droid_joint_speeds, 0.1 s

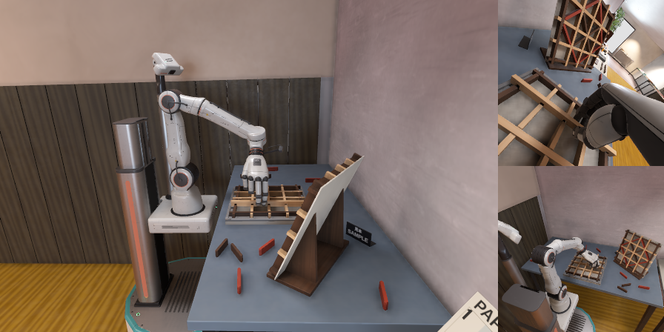R joints 4 -10 129 -67 79 82, 428 -169 59, -4 -5 -100, 2 -100 5, 4, tips 22 55 176, 33 81 178, 9 80 178, -14 60 79, -31 59 72. Torso joints 350. Base. Camera 428 -1278 554, -4 96 -29, 100 3 -3

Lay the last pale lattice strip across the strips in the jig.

[-0.01, 0.00, 0.02, 0.00, -0.01, 0.03, 1.00, 0.000, 0.000, 0.000, 0.000, 0.000, 0.000, 0.000, 0.000, 0.000, 0.000, 0.000, 0.000, 0.000, 0.000, 0.000, 0.000, 0.000, 0.000, 0.00]
